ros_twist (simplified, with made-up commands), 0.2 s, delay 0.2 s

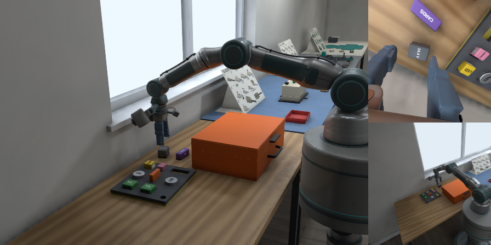R 761 142 82, 1 0 -100, -39 92 0, 69. Base. Camera -247 1276 685, 58 -75 -32, -80 -60 -3

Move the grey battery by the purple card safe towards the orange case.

twist: {linear: {x: 0.002, y: -0.001, z: -0.066}, angular: {x: 0.00, y: 0.00, z: 0.00}}
gripper: {position: 0.069}
cmd_vel: {linear: {x: 0.000, y: 0.000}, angular: {z: 0.00}}
